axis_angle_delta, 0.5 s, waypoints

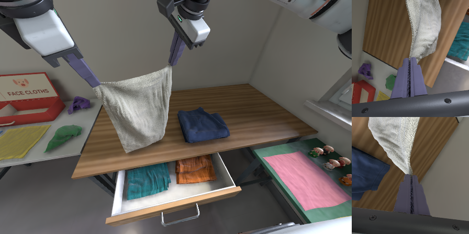R 604 -102 1234, 54 15 -83, 73 40 55, 2. L 494 140 1230, 48 1 -88, -80 -42 -44, 2. Base. Head -12 42. Camera 152 -17 1368, 73 -15 -67, -21 -98 0

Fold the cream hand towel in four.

right position: -7.2 -1.1 3.8; rotation: 0.76 0.02 -0.65 17.8; gripper: 0.1
left position: 0.9 1.0 3.8; rotation: 0.57 -0.35 -0.75 19.6; gripper: 0.2
base: 0.0 0.0 0.0
head: 0.1 -0.1
